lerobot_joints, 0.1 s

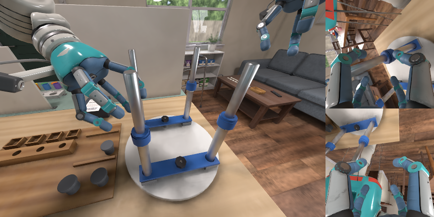R joints 70 70 -58 99 -55 105 14, 361 -288 1156, -50 24 -83, -74 -63 26, 70, tips 0 -42 123, 42 0 123, 0 42 123, -42 0 123. L joints 93 47 -106 106 -25 40 133, 331 36 1053, -42 -63 -66, -34 78 -53, 70, tips 0 42 123, 42 0 123, 0 -42 123, -41 0 123. Torso joints 562. Base. Head -8 36. Camera 163 -12 1171, 80 -11 -59, -14 -99 0
{"right_j1.pos": 69.8, "right_j2.pos": 70.0, "right_j3.pos": -57.7, "right_j4.pos": 99.4, "right_j5.pos": -54.6, "right_j6.pos": 105.4, "right_j7.pos": 14.0, "right_grip.pos": 56, "right_thumb_x.pos": 0.0, "right_thumb_y.pos": -41.9, "right_thumb_z.pos": 123.4, "right_index_x.pos": 42.0, "right_index_y.pos": 0.0, "right_index_z.pos": 122.8, "right_middle_x.pos": 0.0, "right_middle_y.pos": 41.7, "right_middle_z.pos": 123.3, "right_ring_x.pos": -41.6, "right_ring_y.pos": 0.0, "right_ring_z.pos": 122.9, "left_j1.pos": 92.8, "left_j2.pos": 47.1, "left_j3.pos": -106.1, "left_j4.pos": 106.3, "left_j5.pos": -25.2, "left_j6.pos": 40.1, "left_j7.pos": 132.9, "left_grip.pos": 56, "left_thumb_x.pos": 0.0, "left_thumb_y.pos": 42.0, "left_thumb_z.pos": 123.0, "left_index_x.pos": 41.8, "left_index_y.pos": 0.0, "left_index_z.pos": 123.0, "left_middle_x.pos": 0.0, "left_middle_y.pos": -41.6, "left_middle_z.pos": 123.0, "left_ring_x.pos": -41.5, "left_ring_y.pos": 0.0, "left_ring_z.pos": 122.9, "t1.pos": 561.5, "forward.pos": 0.0, "left.pos": 0.0, "turn_left.pos": 0.0, "pan.pos": -7.9, "tilt.pos": 36.0}

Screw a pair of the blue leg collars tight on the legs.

{"right_j1.pos": 69.7, "right_j2.pos": 67.7, "right_j3.pos": -59.0, "right_j4.pos": 96.8, "right_j5.pos": -51.6, "right_j6.pos": 103.4, "right_j7.pos": 21.8, "right_grip.pos": 56, "right_thumb_x.pos": 0.0, "right_thumb_y.pos": -42.1, "right_thumb_z.pos": 123.5, "right_index_x.pos": 42.3, "right_index_y.pos": 0.0, "right_index_z.pos": 122.8, "right_middle_x.pos": 0.0, "right_middle_y.pos": 41.8, "right_middle_z.pos": 123.2, "right_ring_x.pos": -42.6, "right_ring_y.pos": 0.0, "right_ring_z.pos": 122.8, "left_j1.pos": 92.9, "left_j2.pos": 47.2, "left_j3.pos": -106.1, "left_j4.pos": 106.4, "left_j5.pos": -25.3, "left_j6.pos": 40.0, "left_j7.pos": 133.0, "left_grip.pos": 56, "left_thumb_x.pos": 0.0, "left_thumb_y.pos": 42.6, "left_thumb_z.pos": 123.0, "left_index_x.pos": 42.1, "left_index_y.pos": 0.0, "left_index_z.pos": 123.0, "left_middle_x.pos": 0.0, "left_middle_y.pos": -41.9, "left_middle_z.pos": 123.0, "left_ring_x.pos": -41.8, "left_ring_y.pos": 0.0, "left_ring_z.pos": 122.9, "t1.pos": 561.5, "forward.pos": 0.0, "left.pos": 0.0, "turn_left.pos": 0.0, "pan.pos": -7.9, "tilt.pos": 36.0}
